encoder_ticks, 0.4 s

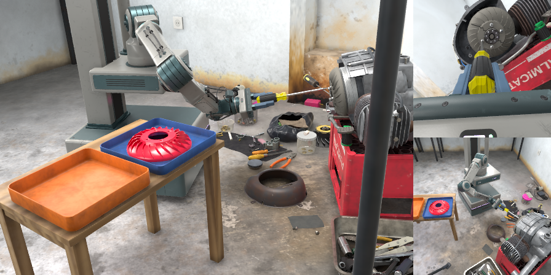R joints 56 103 36 119 -61 -86 -19, 551 4 373, 98 12 18, 20 -81 -55, 31. Torso joints 124. Base. Camera 746 -1589 952, -25 87 -42, 97 25 -6
2691,3225,2461,3398,1351,1075,1830,31,124,0,0,2048

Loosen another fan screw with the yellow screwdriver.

2740,3266,2490,3394,1313,1131,2451,21,124,0,0,2048
